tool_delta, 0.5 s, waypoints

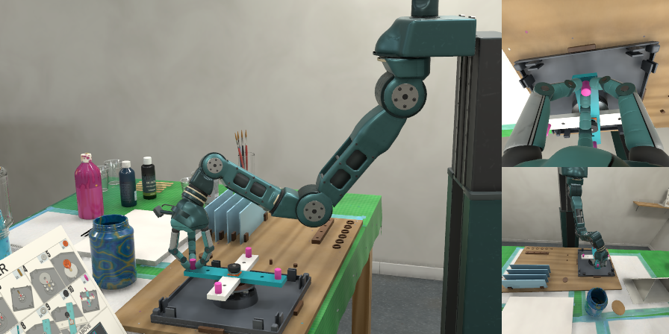R -161 645 1553, 0 100 0, 83 0 56, 16, tips 0 -15 151, 15 8 152, -15 9 151. Base. Camera 753, -1 25 97, 100 3 0

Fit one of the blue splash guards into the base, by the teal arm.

R528535441500500499512t500493501i505503501m496503501 B500500500
